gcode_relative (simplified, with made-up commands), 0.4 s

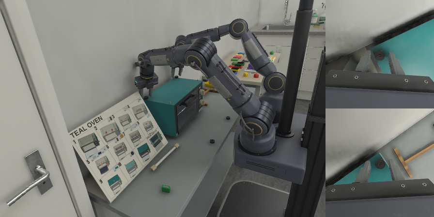R 628 -174 199, 29 -17 -94, -50 -87 0, 42. L 627 165 198, 30 -17 -94, -49 -87 0, 42. Base. Camera -62 1040 667, 50 -74 -45, -85 -52 -9

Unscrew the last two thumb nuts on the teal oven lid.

T1 G91 G1 X1.1 Y-0.5 Z-6.3 A0.5 B-0.2 C0.0 S32.3
T2 G91 G1 X1.1 Y-0.9 Z-4.5 A0.5 B0.0 C-0.5 S31.5
